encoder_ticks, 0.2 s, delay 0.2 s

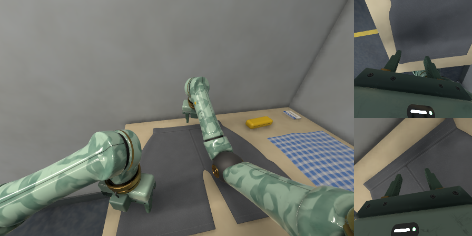R joints 60 8 3 81 110 152 143, 632 -351 891, 23 -18 -96, -61 -79 0, 60. L joints 81 9 -73 114 130 -142 117, 379 -10 895, 0 -1 -100, -60 -80 0, 60. Torso joints 240. Base. Head -26 35. Camera 188 -38 1290, 73 -35 -58, -44 -90 0
2727,2138,2087,2975,3298,3780,3674,60,2965,2156,1221,3343,3528,432,3374,60,240,0,0,2048,1754,2452

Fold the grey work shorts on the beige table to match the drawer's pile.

2767,2079,2080,2894,3310,3729,3687,58,2957,2188,1211,3380,3506,462,3422,57,240,0,0,2048,1755,2452
